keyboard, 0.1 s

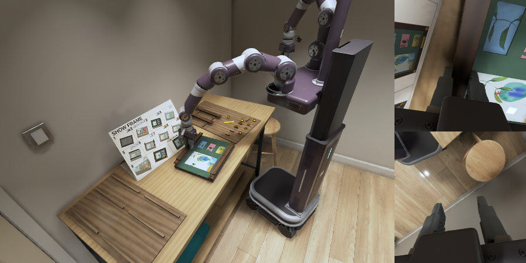R 560 552 1469, -1 100 0, -49 -1 87, 50. L -122 813 950, -1 100 0, 87 0 -49, 24. Base. Camera 870, -6 60 80, 100 9 0

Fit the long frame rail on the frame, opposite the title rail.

L> f2 x8
